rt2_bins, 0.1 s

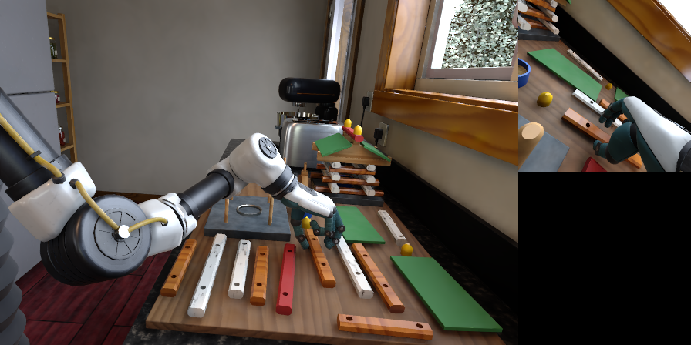R 464 -539 42, 7 -16 -98, 42 -89 17, 32, tips 15 23 124, 24 71 126, 7 70 126, -10 40 66, -22 39 60. Base. Camera -171 -662 366, 89 36 -28, 40 -92 6

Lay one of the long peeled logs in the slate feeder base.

0 128 127 125 137 131 128 169 128 128 128 128 128 128 128 128 128 128 128 128 128 128 128 128 128 128
